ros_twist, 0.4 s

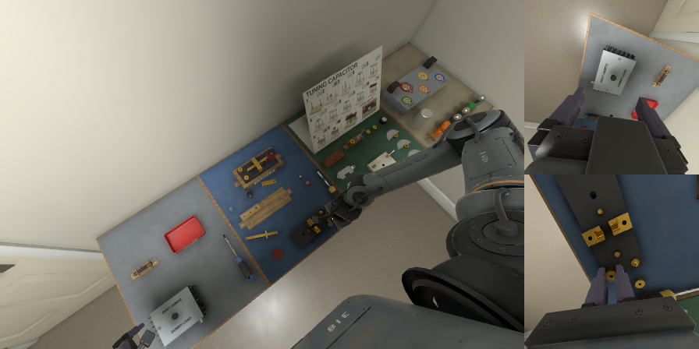R 181 -348 35, 0 0 -100, 98 -18 0, 18. L 221 324 219, 11 -9 -99, 99 14 10, 94. Base. Head -36 69. Camera 205 -33 956, 29 -22 -93, -59 -81 0

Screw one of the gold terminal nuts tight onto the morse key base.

right_twist: {linear: {x: 0.000, y: 0.000, z: 0.001}, angular: {x: 0.00, y: 0.00, z: -1.54}}
right_gripper: {position: 0.008}
left_twist: {linear: {x: 0.000, y: 0.000, z: 0.000}, angular: {x: 0.00, y: 0.00, z: 0.00}}
left_gripper: {position: 0.094}
cmd_vel: {linear: {x: 0.000, y: 0.000}, angular: {z: 0.000}}
head: {pan: 0.00, tilt: 0.00}
